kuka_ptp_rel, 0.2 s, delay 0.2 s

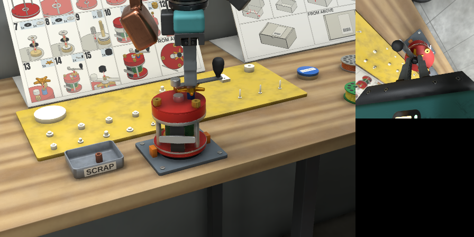R joints -28 0 104 0 76 -18, 577 279 144, 0 0 -100, -72 69 0, 17. Base. Camera -62 898 515, 66 -60 -45, -69 -73 -3

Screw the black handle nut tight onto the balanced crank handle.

PTP_REL {A1 -0.03, A2 -0.04, A3 0.08, A4 -0.06, A5 -0.06, A6 -22.31}
GRIP(30.2)
